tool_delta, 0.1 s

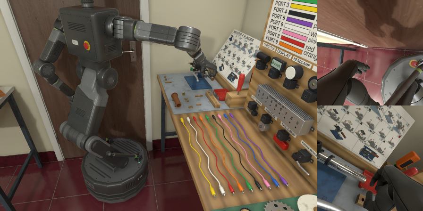R 309 545 1179, 6 100 2, 100 -6 6, 5, tips 17 32 106, 18 61 108, 7 43 74, -10 41 66, -21 39 60. L -603 952 1264, 38 83 -41, 71 -54 -45, 96, tips 15 12 123, 21 -106 124, 4 -106 125, -13 -107 122, -28 -104 102. Base. Camera 1484, 0 54 84, 100 0 0

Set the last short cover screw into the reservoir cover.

R439505518500499504501t500499500i500500500m500500500r500500499l500500500 L500500500i500500500m500500500
